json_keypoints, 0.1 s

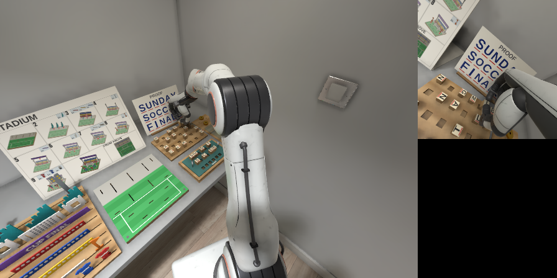R 750 -22 49, 0 0 -100, 92 39 0, 2, tips 25 49 155, 26 83 157, 9 62 95, -14 58 85, -30 57 77. Camera 18 125 637, 66 -27 -70, -38 -92 0
{"arm": {"points": [750.6, -21.9, 169.1, 740.3, -26.0, 49.2, 760.2, -17.5, 49.1], "thumb": [24.6, 49.3, 154.7], "index": [25.9, 82.6, 156.8], "middle": [9.3, 62.0, 95.4], "ring": [-13.6, 57.9, 84.9], "little": [-30.0, 57.4, 76.6]}}

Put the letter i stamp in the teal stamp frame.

{"arm": {"points": [719.4, -25.1, 198.1, 709.6, -29.0, 78.2, 728.0, -21.2, 78.1], "thumb": [25.5, 55.8, 151.8], "index": [26.8, 76.6, 154.1], "middle": [9.3, 62.0, 91.4], "ring": [-14.7, 58.8, 80.9], "little": [-30.0, 58.3, 73.6]}}
